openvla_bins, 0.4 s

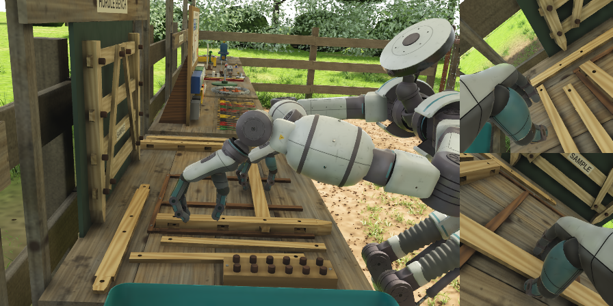R 94 112 1568, -8 95 29, -100 -7 -4, 56, tips 21 20 153, 29 97 155, 5 96 155. L -70 144 1082, -5 96 29, 100 4 4, 51, tips 21 -22 153, 30 -94 154, 6 -94 154. Base. Camera 588, 5 -96 -29

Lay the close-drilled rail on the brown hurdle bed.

122 79 143 128 111 122 117 128 129 128 129 128 128 128 127 128 83 126 168 127 123 145 111 128 128 128 128 128 128 128 128 128 128 128 128
